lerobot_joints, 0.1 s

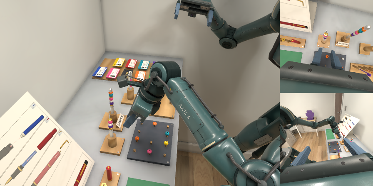R joints 40 31 -8 109 -70 88 -45, 420 -114 332, -3 96 -27, 99 7 15, 110. L joints 46 39 -39 103 41 -92 -140, 554 242 120, 46 1 -89, 2 -100 0, 28. Torso joints 413. Camera 400 700 593, 20 -77 -61, -96 -26 1
{"right_j1.pos": 40.0, "right_j2.pos": 31.2, "right_j3.pos": -7.5, "right_j4.pos": 108.9, "right_j5.pos": -69.7, "right_j6.pos": 87.8, "right_j7.pos": -44.9, "right_grip.pos": 100, "left_j1.pos": 45.8, "left_j2.pos": 39.3, "left_j3.pos": -39.3, "left_j4.pos": 102.9, "left_j5.pos": 41.1, "left_j6.pos": -92.1, "left_j7.pos": -140.5, "left_grip.pos": 26, "t1.pos": 413.3}

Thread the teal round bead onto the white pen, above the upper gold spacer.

{"right_j1.pos": 40.0, "right_j2.pos": 31.2, "right_j3.pos": -7.5, "right_j4.pos": 108.9, "right_j5.pos": -69.8, "right_j6.pos": 87.8, "right_j7.pos": -44.9, "right_grip.pos": 100, "left_j1.pos": 40.8, "left_j2.pos": 40.4, "left_j3.pos": -41.1, "left_j4.pos": 111.0, "left_j5.pos": 39.8, "left_j6.pos": -92.8, "left_j7.pos": -136.0, "left_grip.pos": 26, "t1.pos": 413.2}
